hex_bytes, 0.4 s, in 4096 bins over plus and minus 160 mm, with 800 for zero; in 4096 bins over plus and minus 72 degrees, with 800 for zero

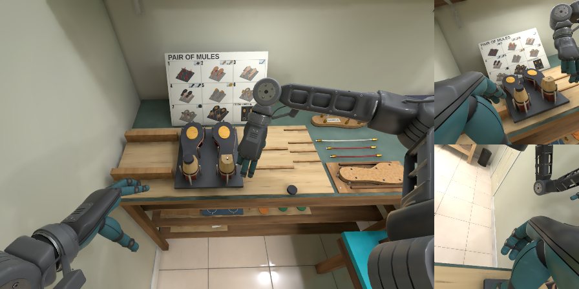R 104 511 340, -1 100 -1, -42 -1 -91, 45, tips 15 17 125, 24 77 126, 6 77 125, -10 40 66. L -165 415 151, 37 91 18, 2 18 -98, 96, tips 15 12 123, 21 -106 124, 4 -106 125, -13 -107 122. Head -46 50. Camera 1522, 0 77 64, 100 0 0

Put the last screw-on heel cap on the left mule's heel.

C6B6AB9968117FD83B878800800800800800800800800800800800800800800800800800800000800800800800800800800800800800800800800800
